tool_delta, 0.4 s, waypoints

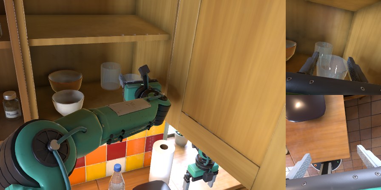R 280 776 709, 0 100 0, 92 0 40, 110. L -8 353 789, -34 -2 94, 94 -1 34, 67. Camera 1041, 4 47 88, 100 -8 0

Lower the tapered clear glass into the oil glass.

R500500500500500500500 L579475580512538503495
